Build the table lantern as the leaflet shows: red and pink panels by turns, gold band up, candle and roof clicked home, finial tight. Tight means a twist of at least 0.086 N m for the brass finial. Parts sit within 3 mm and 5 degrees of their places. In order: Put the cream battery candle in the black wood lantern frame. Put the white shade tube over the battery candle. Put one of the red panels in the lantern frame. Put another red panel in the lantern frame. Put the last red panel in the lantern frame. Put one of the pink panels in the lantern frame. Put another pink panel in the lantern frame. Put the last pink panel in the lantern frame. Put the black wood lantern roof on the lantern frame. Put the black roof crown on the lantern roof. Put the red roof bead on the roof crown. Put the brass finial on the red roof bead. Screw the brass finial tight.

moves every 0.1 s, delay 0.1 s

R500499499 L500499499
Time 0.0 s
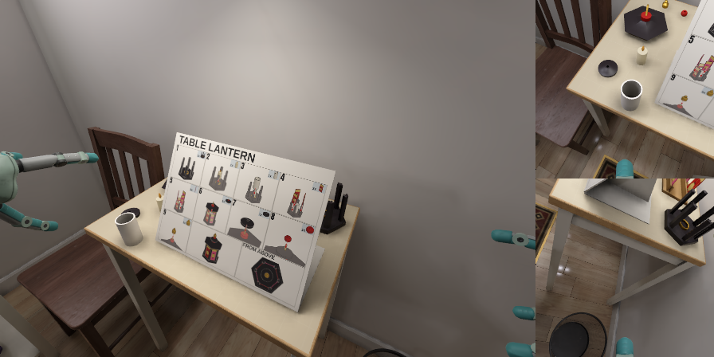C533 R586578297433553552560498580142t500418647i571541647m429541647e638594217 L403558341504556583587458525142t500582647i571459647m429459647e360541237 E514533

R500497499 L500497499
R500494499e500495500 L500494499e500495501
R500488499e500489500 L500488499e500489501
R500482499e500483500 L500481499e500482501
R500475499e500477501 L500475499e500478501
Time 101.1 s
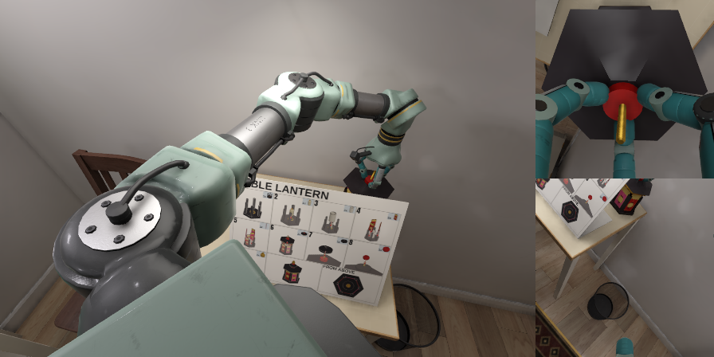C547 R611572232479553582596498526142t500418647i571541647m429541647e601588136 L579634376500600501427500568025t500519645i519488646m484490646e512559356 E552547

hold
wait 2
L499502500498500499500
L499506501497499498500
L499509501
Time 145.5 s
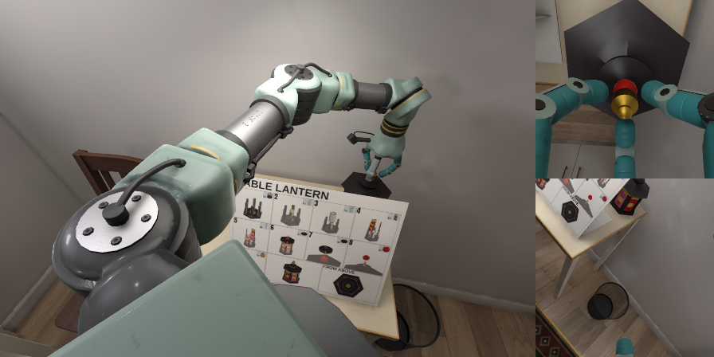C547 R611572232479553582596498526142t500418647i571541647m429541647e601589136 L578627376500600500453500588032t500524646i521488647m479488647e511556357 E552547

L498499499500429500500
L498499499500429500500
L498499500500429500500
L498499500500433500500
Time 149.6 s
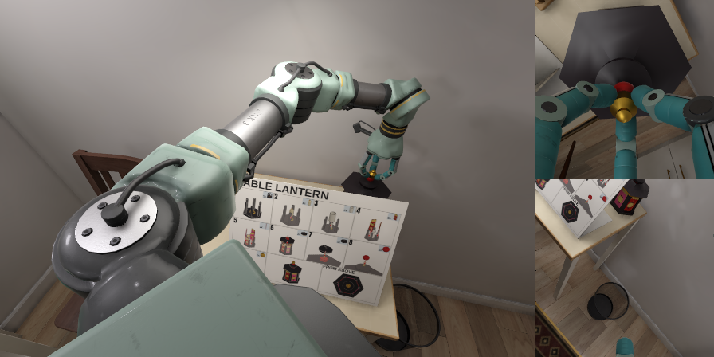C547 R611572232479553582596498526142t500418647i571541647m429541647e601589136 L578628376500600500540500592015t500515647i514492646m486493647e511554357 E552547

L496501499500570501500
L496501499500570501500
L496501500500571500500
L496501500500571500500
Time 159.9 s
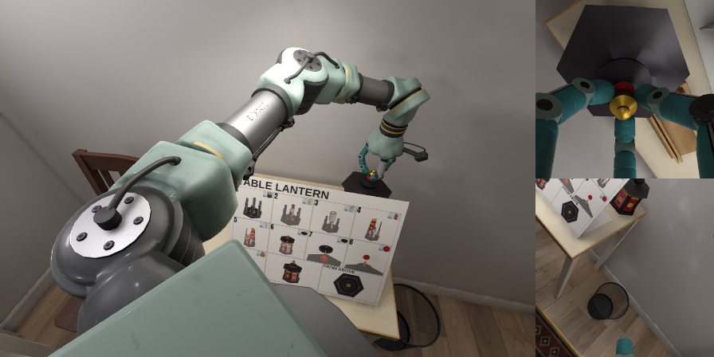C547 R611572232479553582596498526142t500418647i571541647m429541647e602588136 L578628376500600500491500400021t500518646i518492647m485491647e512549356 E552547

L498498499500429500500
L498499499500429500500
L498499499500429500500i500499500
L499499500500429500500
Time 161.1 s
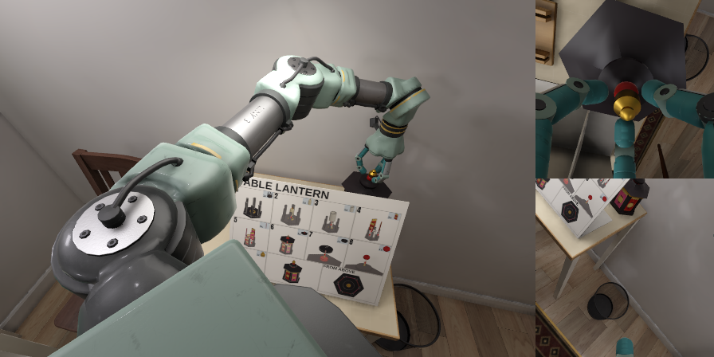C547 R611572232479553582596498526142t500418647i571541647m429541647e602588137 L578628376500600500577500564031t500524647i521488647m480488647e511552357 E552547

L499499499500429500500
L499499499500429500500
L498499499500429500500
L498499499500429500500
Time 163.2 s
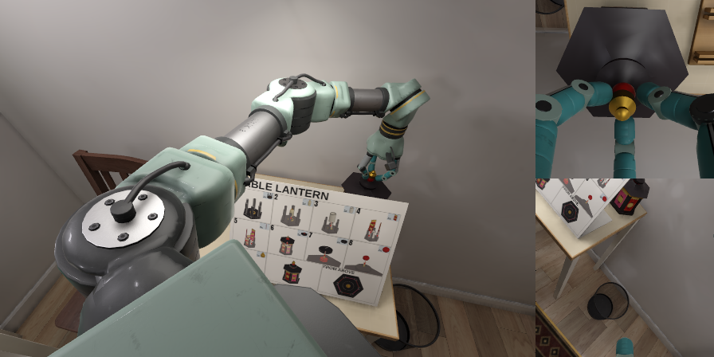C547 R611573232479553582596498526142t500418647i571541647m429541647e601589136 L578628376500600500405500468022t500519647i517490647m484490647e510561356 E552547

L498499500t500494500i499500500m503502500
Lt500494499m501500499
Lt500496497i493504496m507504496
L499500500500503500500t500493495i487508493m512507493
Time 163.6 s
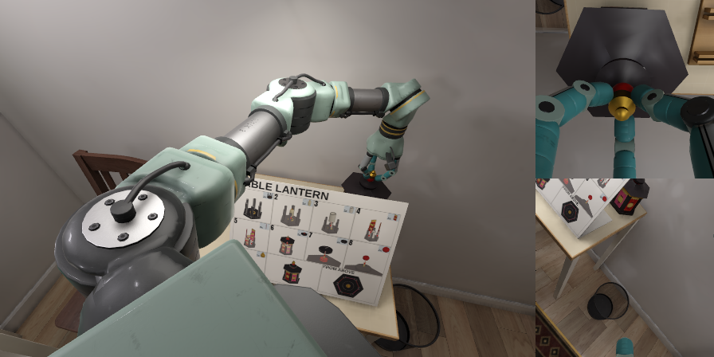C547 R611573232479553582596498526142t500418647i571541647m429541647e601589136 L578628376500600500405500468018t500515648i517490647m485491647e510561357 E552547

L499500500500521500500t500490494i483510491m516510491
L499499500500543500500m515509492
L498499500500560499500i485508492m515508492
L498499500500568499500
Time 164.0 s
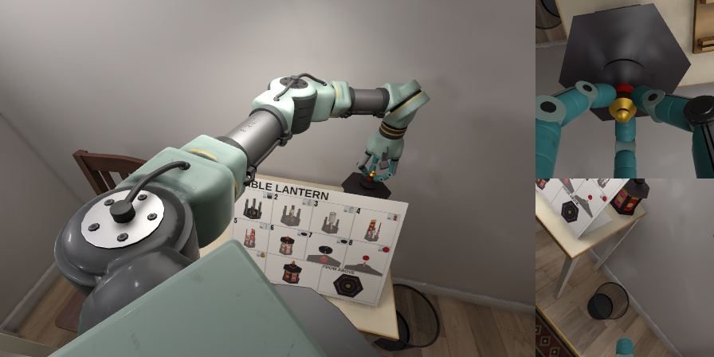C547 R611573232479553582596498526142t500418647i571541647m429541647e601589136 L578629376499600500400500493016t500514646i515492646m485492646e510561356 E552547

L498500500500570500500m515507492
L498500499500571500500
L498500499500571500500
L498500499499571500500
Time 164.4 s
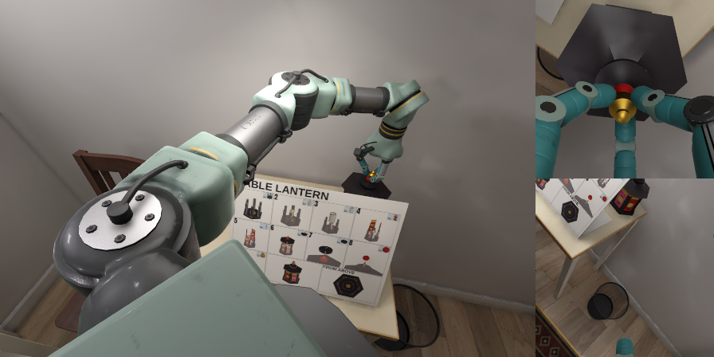C547 R611573232479553582596498526142t500418647i571541647m429541647e601589136 L578629376500600500424500565015t500514646i514492646m485492646e510559357 E552547

L498500499500571500500
L498500499500571500500
L498500498500571500500
L497500498500571500500
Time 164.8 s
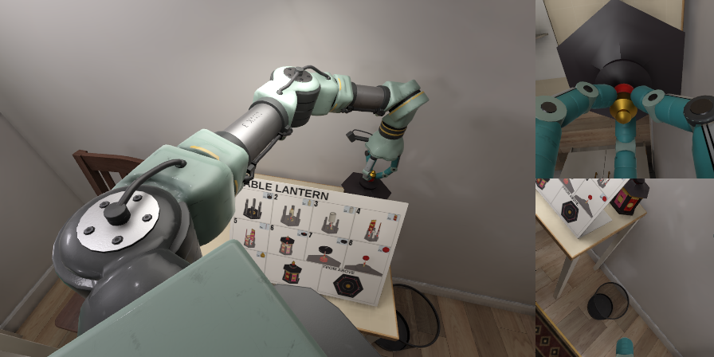C547 R611573232479553582596498526142t500418647i571541647m429541647e601589136 L578629376500600500492500600015t500514646i514492646m485492646e510557357 E552547

L497500498500571501500
L497500498500571500500
L497500499500571500500i487507493m516506492
L497500499500571500500
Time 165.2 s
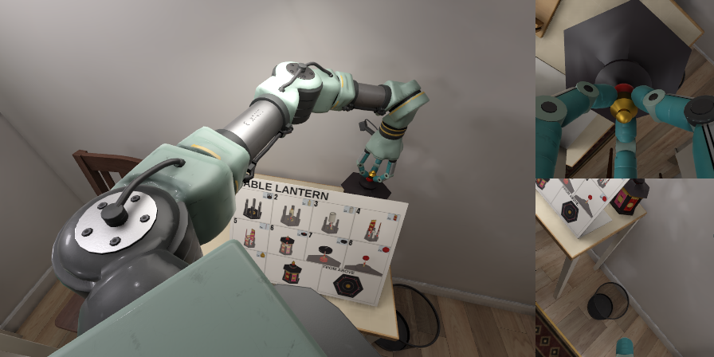C547 R611573232479553582596498526142t500418647i571541647m429541647e601589136 L578629376500600500565499576015t500515646i514492646m485493646e511555356 E552547

L497500499500571501500
L497501499500571501500
L497500499500570501500
L496500500500570500500
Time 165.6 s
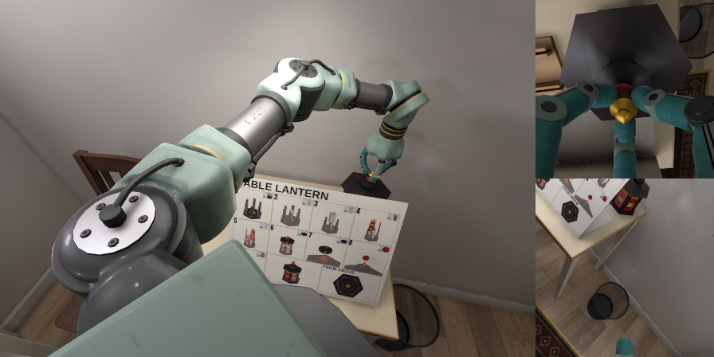C547 R611573232479553582596498526142t500418647i571541647m429541647e601589136 L578629376500600500600500508015t500515646i515493646m486492646e512553356 E552547

L496500500500570500500
L496500500500571500500t500489495i485506493
L496500500500571500500
L497500500500571500500
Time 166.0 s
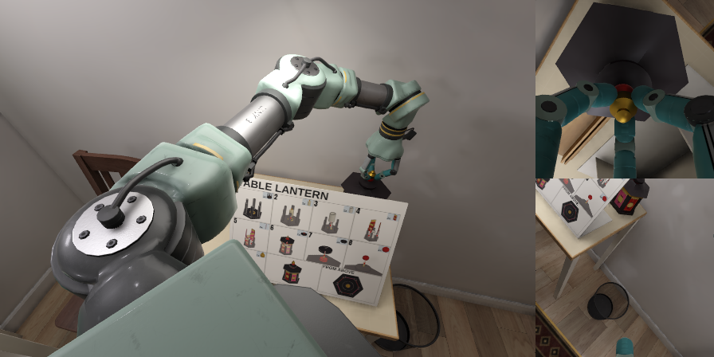C547 R611573232479553582596498526142t500418647i571541647m429541647e601589136 L578629376500600500577500436015t500515646i515493646m486492646e512552356 E552547

L497500501500571500500
L497500501500571500500
L497500501500571500500
L497500501500567500500
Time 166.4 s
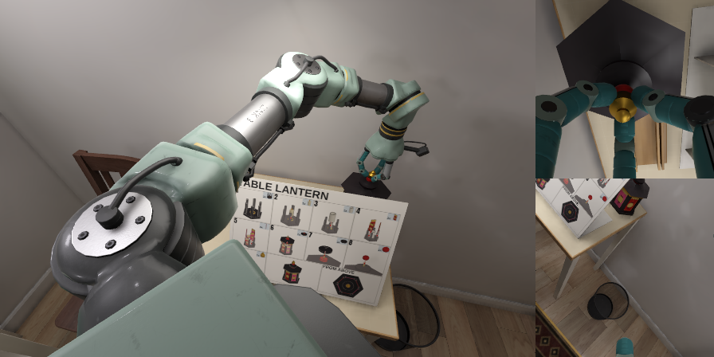C547 R611573232479553582596498526142t500418647i571541647m429541647e601589137 L578629376500600500509500400015t500515646i515493646m486492646e512551356 E552547

L497500501500549500500
Li484505492m514508493
hold
hold
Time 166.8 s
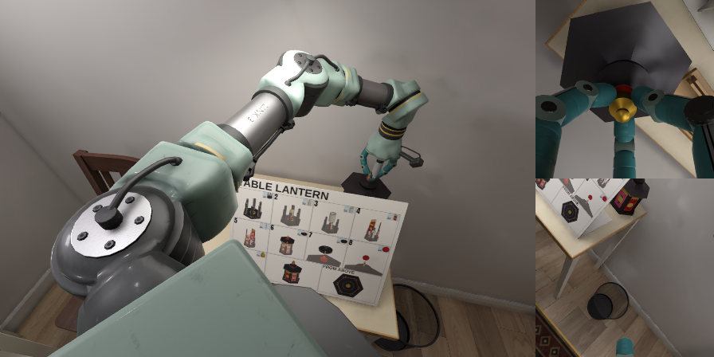C547 R611573232479553582596498526142t500418647i571541647m429541647e601589137 L578629376500600500458500409015t500515646i515492647m486492646e512550356 E552547

hold
L497500501500500500500
hold
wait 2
L498499501t500495498i492503497m507504497
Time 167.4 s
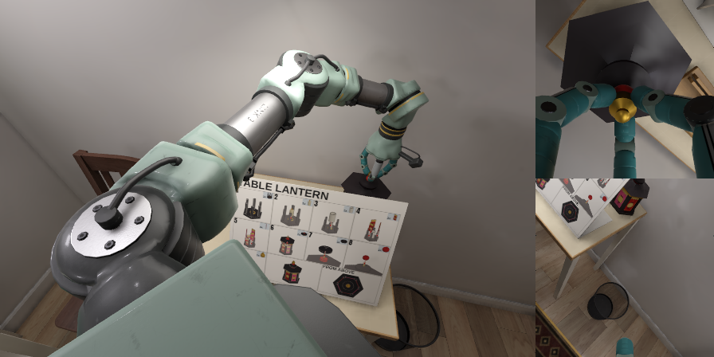C547 R611573232479553582596498526142t500418647i571541647m429541647e601589137 L578629376500600500457500410015t500514646i515492646m486492646e513550356 E552547

L498498501501496500500t500499500i499500500m501500500
L498497501501478500500t500501500i501499500m499499500
L498498501500456500500t500502500i502499500m498499500
L498498500500439500500t500503499i502498499m497498499
L498499500500432500500t500506499i504497499m495497500
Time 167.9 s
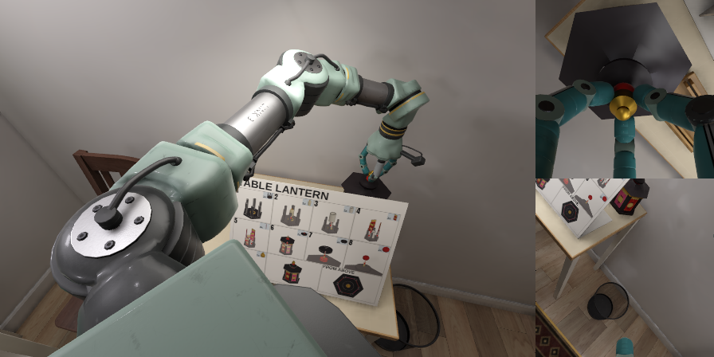C547 R611573232479553582596498526142t500418647i571541647m429541647e601589137 L578629376500600500473500404020t500517647i517491647m485491647e513550356 E552547

L498498499500430500500t500507499
L498499499500429500500t500505500
L498498499500429500500t500502500
L498499499500429500500t500500501
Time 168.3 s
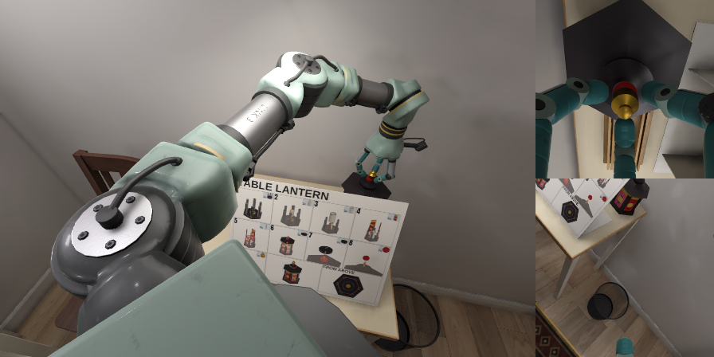C547 R611573232479553582596498526142t500418647i571541647m429541647e601589136 L578629376500600500547500412031t500524646i521488646m480488647e512551356 E552547

L498498500500429500500m499500500
L498499500500429500500
L498499500500429500500
L499499499500429500500
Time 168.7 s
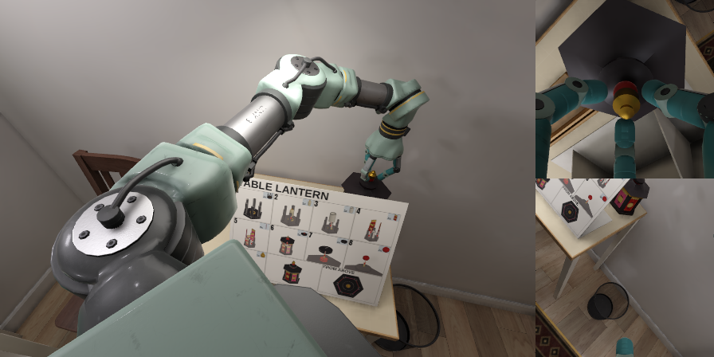C547 R611573232479553582596498526142t500418647i571541647m429541647e601589136 L578629376500600500596500471032t500524647i521488646m479488647e512552356 E552547

L498499499500429500500
L498498499501429500500
L498498500501429500500
L498498500500429500500
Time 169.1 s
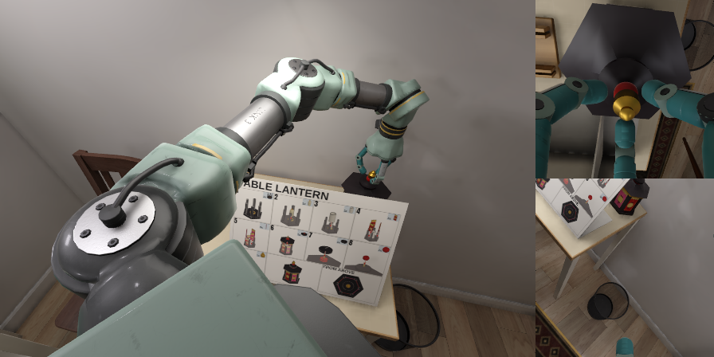C547 R611573232479553582596498526142t500418647i571541647m429541647e601589136 L578629376500600500588500547032t500524647i521488646m479488647e511553356 E552547

L499499500500429500500
L499499499500429500500
L499499499500430500500
L499498499500430500500
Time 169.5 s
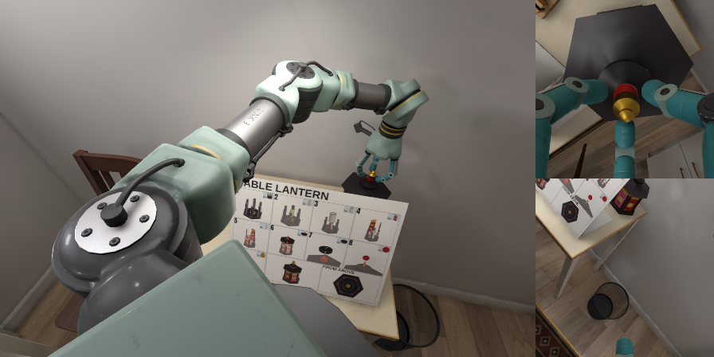C547 R611573232479553582596498526142t500418647i571541647m429541647e601589136 L578629376500600500529500596032t500524647i521488646m479488647e511554357 E552547

L498498500500429500500
L498499500500429500500
L498499500500429500500
L498499499500429500500
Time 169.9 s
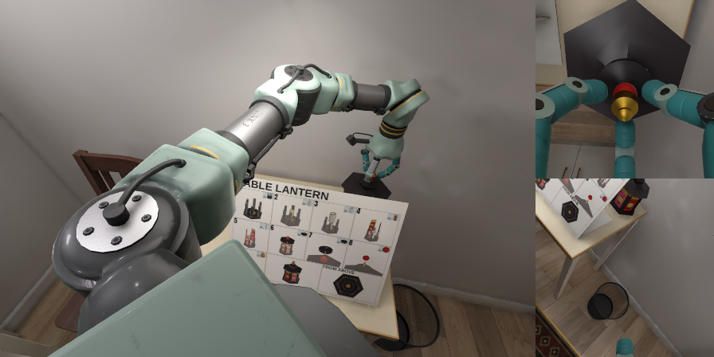C547 R611573232479553582596498526142t500418647i571541647m429541647e601589136 L578629376500600500453500588032t500524647i521488646m479488647e511556357 E552547

L498498499500429500500
L498499499500429500500
L499499500500429500500
L498499500500433500500
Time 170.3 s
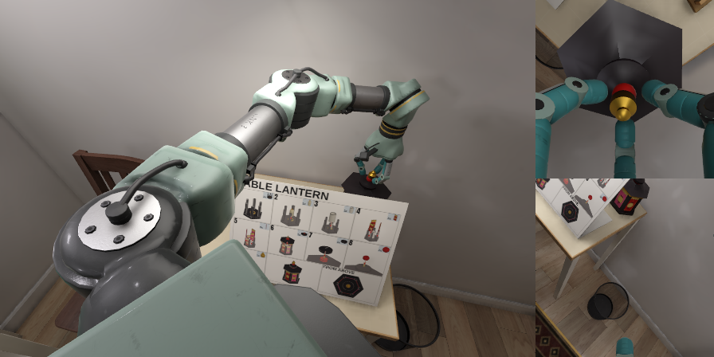C547 R611573232479553582596498526142t500418647i571541647m429541647e601589136 L578628376500600500404500529032t500524647i521488646m479488647e510558357 E552547

L499498500500451500500
hold
L498499499500490500500
hold
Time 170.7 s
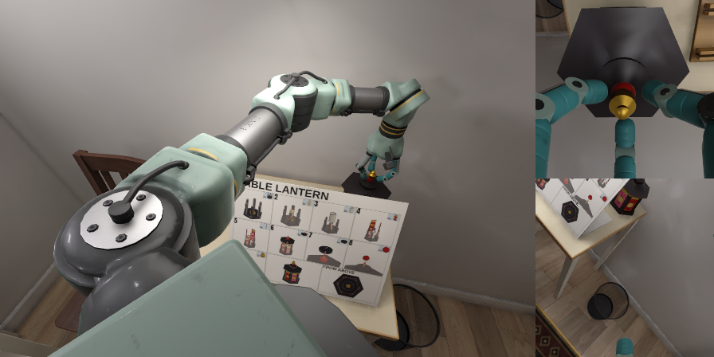C547 R611573232479553582596498526142t500418647i571541647m429541647e601589136 L578628376500600500405500469032t500524647i521488646m479488647e510560356 E552547

hold
hold
Lt500494500i496502500m505502500
L498500500
Lt500494500i496502500m505502500
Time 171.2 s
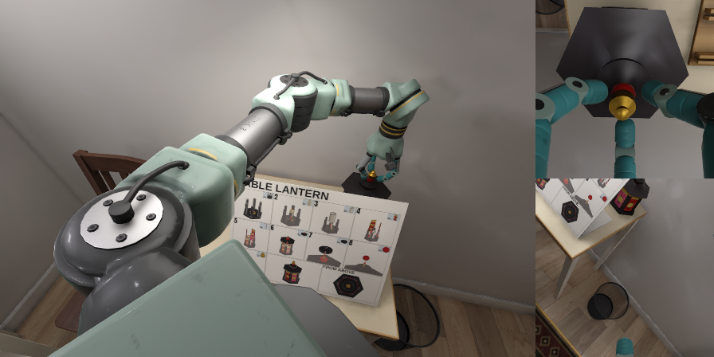C547 R611573232479553582596498526142t500418647i571541647m429541647e601589136 L578629376500600500405500468030t500523647i521488646m480489647e510560357 E552547

Lt500494500i496502500m505503500
Lt500494500i496502500m505503500
Lt500494500i500500501m501501500
Lt500497498i496502498m505503497
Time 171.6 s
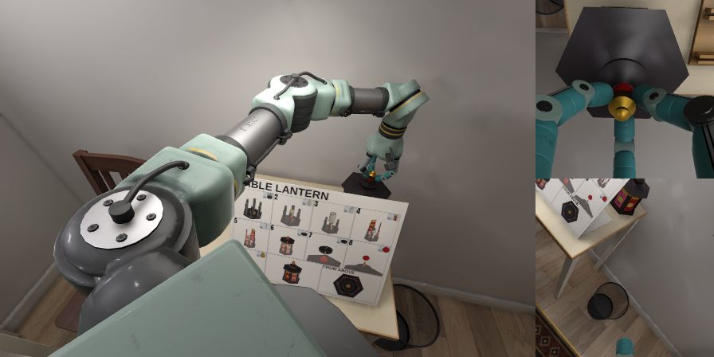C547 R611573232479553582596498526142t500418647i571541647m429541647e601589136 L578629376500600500405500468019t500516647i517490647m485491647e510560357 E552547

L499499499500503500500t500493495i490506494m511506493
L499499499500522500500t500489493i484509491m516510490
L499499499500544500500
L499499499500562499500m515508492
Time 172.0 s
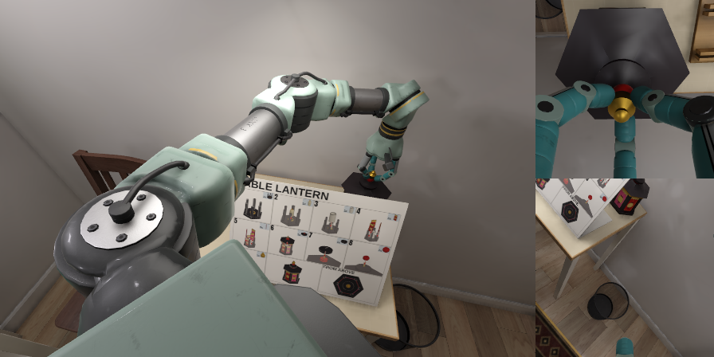C547 R611573232479553582596498526142t500418647i571541647m429541647e601589136 L578629376499600500403499478016t500514646i515491646m486493646e510560356 E552547

L499499499500570499500i487508493m516507492
L499499499500572499500i487509493
L499499499500573500500
L499500499500573500500
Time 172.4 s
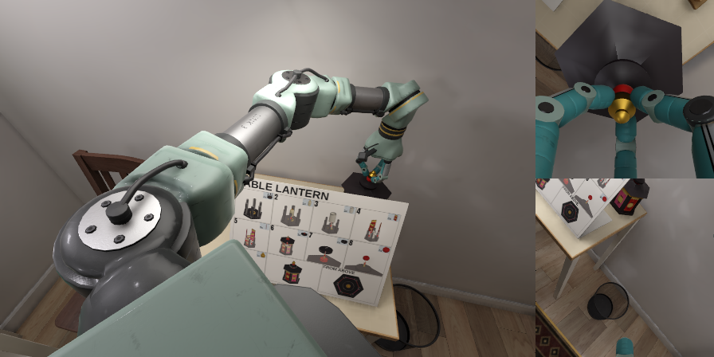C547 R611573232479553582596498526142t500418647i571541647m429541647e601589136 L578629376500600500414500550015t500514646i514490646m485493646e510558356 E552547

L498500498500573500500
L498500498500573500500i488509493m517506491
L498500498500573500500
L497500498500573500500
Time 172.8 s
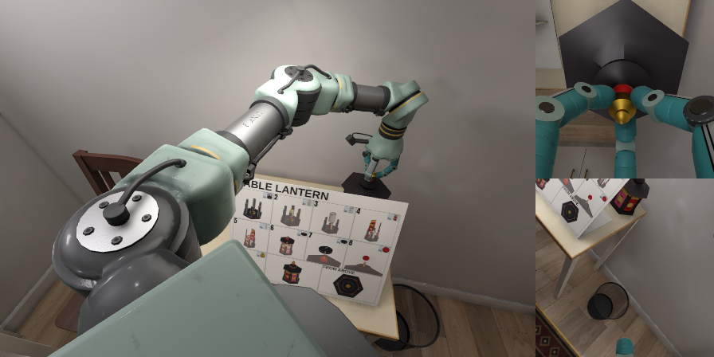C547 R611573232479553582596498526142t500418647i571541647m429541647e601589136 L578629376500600500477500597015t500514646i514491646m485493646e511556356 E552547

L497500498500573500500
L497500498500573500500
L497500499500573501500
L497501499500573501500
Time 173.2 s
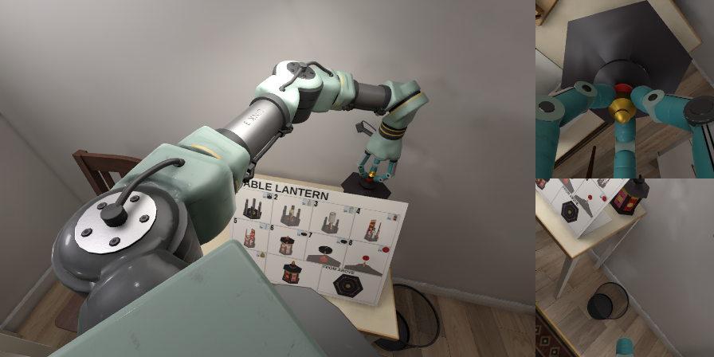C547 R611573232479553582596498526142t500418647i571541647m429541647e601589136 L578629376500600500554499584015t500514646i515492646m486493646e511554356 E552547

L496501499500573501500
L496500500500573500500
L496500500499573500500
L496500501499573500500
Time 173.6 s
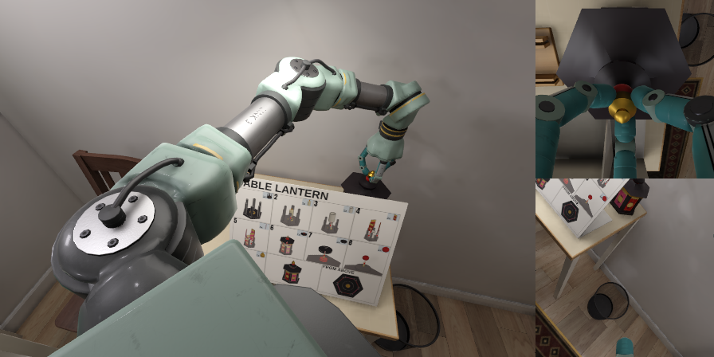C547 R611573232479553582596498526142t500418647i571541647m429541647e601589136 L578629376500600500598500519015t500515646i515492646m486493646e512553356 E552547

L496500501500573500500
L496500501500573500500
L496500501500571500500
L496500501500562500500m516505492
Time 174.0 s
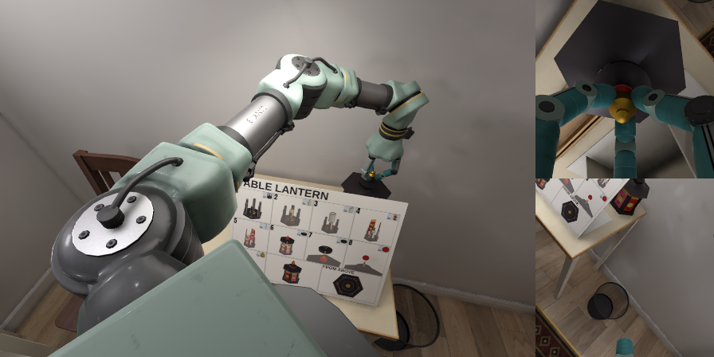C547 R611573232479553582596498526142t500418647i571541647m429541647e601589137 L578630376500600500581500442015t500515646i515492646m486493646e512552356 E552547

L496500501500551500500
L496500501501543500500
L496500502501539500500
L497500502501538500500
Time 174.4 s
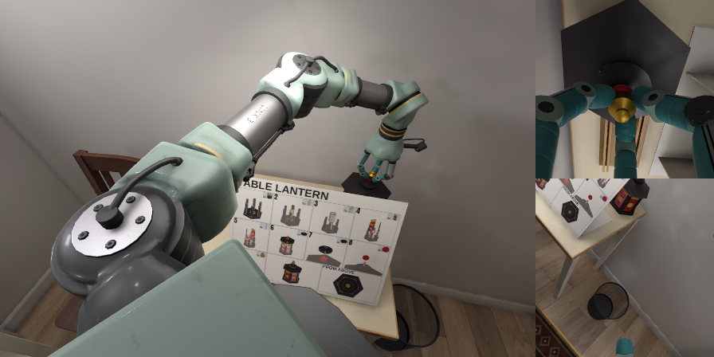C547 R611573232479553582596498526142t500418647i571541647m429541647e601589137 L578630375500600500536500407015t500514646i515491646m487494646e512551356 E552547

L497499502500538500500i488511493m516502493
L498499501500538500500
L498499501500538500500i489513493m516499494
L498499501500538500500
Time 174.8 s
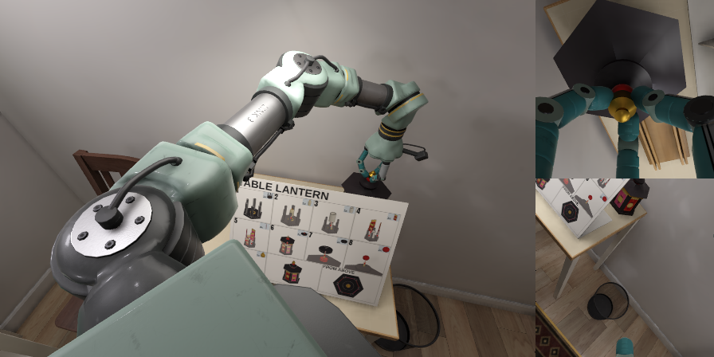C547 R611573232479553582596498526142t500418647i571541647m429541647e601589137 L578630376500600500495500400014t500514646i514489646m487496645e512550356 E552547

L498499501500536500500i490515492m517497494
L499499501500526500500
Li491516492m517496494
L499499500
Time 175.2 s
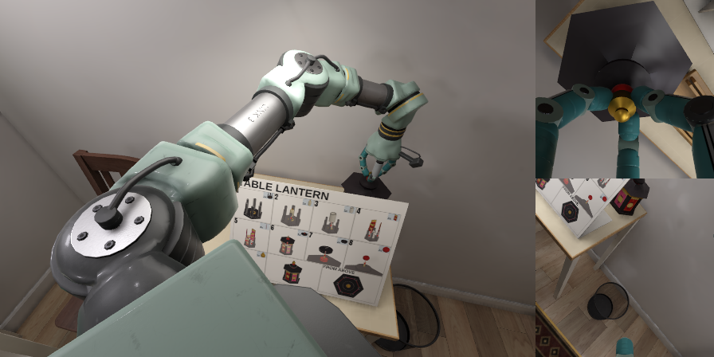C547 R611573232479553582596498526142t500418647i571541647m429541647e601589137 L578630376500600500460500408015t500514646i514488646m487497646e513550356 E552547

L499499499500502500500i491518492
hold
hold
hold
L499497499t500494497i494507496m507500497
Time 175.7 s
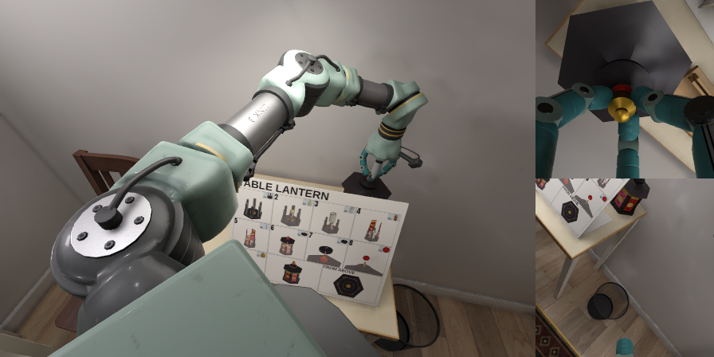C547 R611573232479553582596498526142t500418647i571541647m429541647e601589136 L578630376500600500458500409015t500514646i514489646m487496646e513550356 E552547

L499496499t500501500i499500500m501500500
Lt500502500i501499500m499499500
L498494499t500503500i503499500m498498500
L498486499t500503500i504499500m498497500
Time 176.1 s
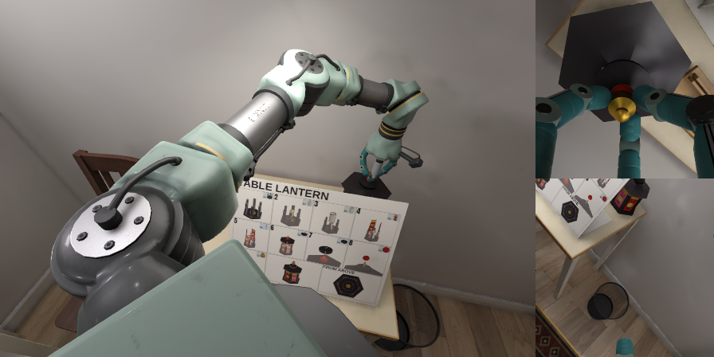C547 R611573232479553582596498526142t500418647i571541647m429541647e601589136 L578629376500600500457500410019t500516646i515487647m484496646e513550356 E552547

L498475500501500499500t500508500i507497500m494494500
L498466500504500497500t500516500i514494500m486488500
L497462499507500494500t500522500i520491500m481486500
L496463499512500490500t500522500i520491500m481486500
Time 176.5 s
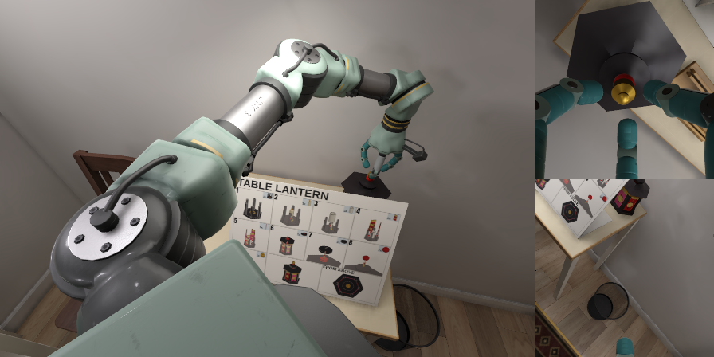C547 R611573232479553582596498526142t500418647i571541647m429541647e601589136 L578622376502600502457502410043t500529646i526483647m475487646e511546356 E552547

L495463498515500487500t500515500i512494500m487491500
L492461498517500485500
L489458498518500484500i502499500
L485455499518500484500
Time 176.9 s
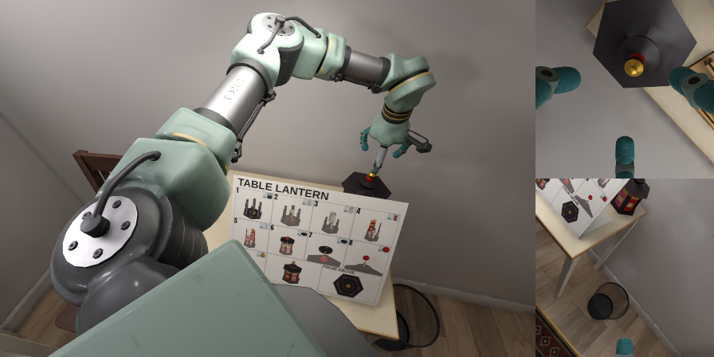C547 R611573232479553582596498526142t500418647i571541647m429541647e601589136 L577610376515597518459523412078t500548646i541476647m459477647e501537360 E552547

L480453500518500484500
L473455501518500484500e452485506
L466459502518500484500e447493506
L462467503518500484500e445499505
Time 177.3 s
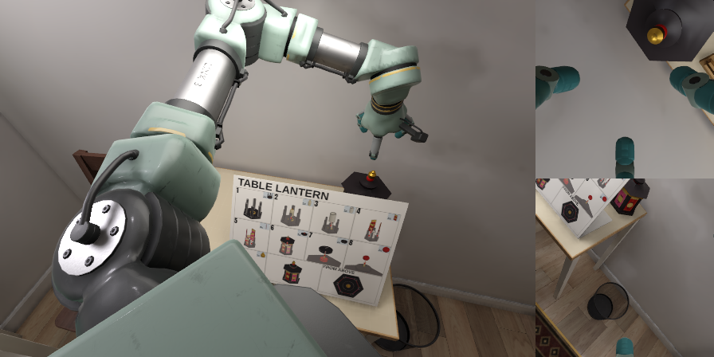C547 R611573232479553582596498526142t500418647i571541647m429541647e601589137 L572595377532587537465547419079t500548646i541476647m459476646e486530363 E552547

L461475503518500485500
L466485502518500485500
L474492501516500487500
L485496500511500490500
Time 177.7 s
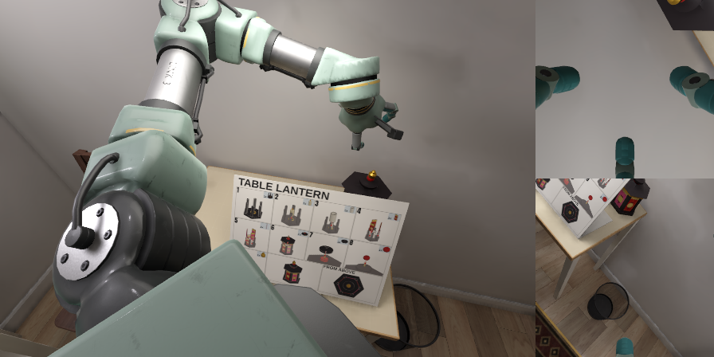C547 R611572232479553582596498526142t500418647i571541647m429541647e602589137 L561587378545571553475568431079t500548646i541476647m459476646e469530364 E552547

hold
hold
hold
hold
